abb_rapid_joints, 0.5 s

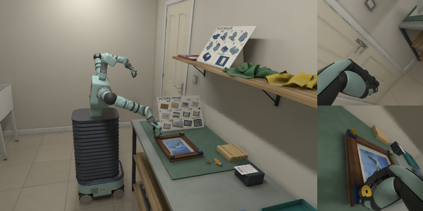R joints -32 103 17 106 73 -56 91, 410 -571 896, 0 1 -100, 74 -68 -1, 18, tips 12 23 105, 20 54 105, 5 53 104. L joints 36 140 -18 120 139 -53 36, 409 360 1156, 1 0 -100, -100 3 -1, 0, tips 12 -36 104, 20 -41 105, 6 -43 105. Torso joints 220. Base. Camera -50 -1943 1635, 30 90 -33, 95 -30 5
T_ROB_R: MoveAbsJ [-31.7,102.6,16.6,105.5,73.0,-55.6,91.1], vmax, fine, tool0;
T_ROB_R: g_MoveTo 17.8;
T_ROB_R: Set_thumb [11.6,23.0,104.5];
T_ROB_R: Set_index [19.9,54.1,105.0];
T_ROB_R: Set_middle [4.9,52.7,104.3];
T_ROB_L: MoveAbsJ [35.7,140.0,-17.7,120.2,138.7,-53.0,35.6], vmax, fine, tool0;
T_ROB_L: g_MoveTo 0.0;
T_ROB_L: Set_thumb [11.7,-35.9,103.9];
T_ROB_L: Set_index [19.9,-41.5,105.4];
T_ROB_L: Set_middle [5.5,-43.4,104.8];
Set_torso [219.6];
Set_base [0.0,0.0,0.0];

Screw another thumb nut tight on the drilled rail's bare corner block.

T_ROB_R: MoveAbsJ [-43.3,133.7,11.6,99.9,95.0,-62.6,140.6], vmax, fine, tool0;
T_ROB_R: g_MoveTo 3.8;
T_ROB_R: Set_thumb [15.2,27.3,103.7];
T_ROB_R: Set_index [18.9,51.5,104.5];
T_ROB_R: Set_middle [5.9,52.6,104.3];
T_ROB_L: MoveAbsJ [36.2,140.2,-18.0,120.5,138.9,-53.1,35.6], vmax, fine, tool0;
T_ROB_L: Set_thumb [12.1,-38.6,102.9];
T_ROB_L: Set_index [19.4,-39.8,105.1];
T_ROB_L: Set_middle [5.6,-41.4,104.2];
Set_base [0.0,0.1,0.0];
